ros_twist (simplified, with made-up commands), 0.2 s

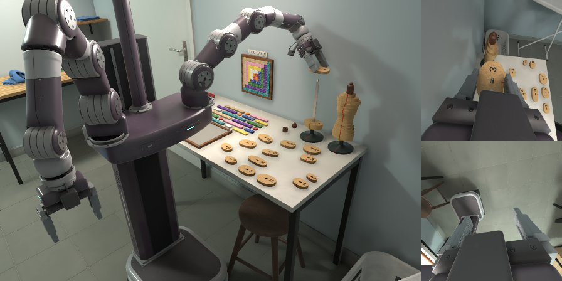R 307 -400 1006, 0 0 -100, 0 -100 0, 94. L 257 721 1109, 67 -6 -74, -10 -100 0, 58. Base. Camera 941 -494 1514, -67 56 -49, 66 75 -6

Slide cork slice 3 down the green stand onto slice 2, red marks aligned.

right_twist: {linear: {x: 0.000, y: 0.000, z: 0.000}, angular: {x: 0.00, y: 0.00, z: 0.00}}
right_gripper: {position: 0.094}
left_twist: {linear: {x: 0.003, y: 0.002, z: -0.030}, angular: {x: 0.00, y: 0.00, z: 0.00}}
left_gripper: {position: 0.048}
cmd_vel: {linear: {x: 0.000, y: 0.000}, angular: {z: 0.00}}
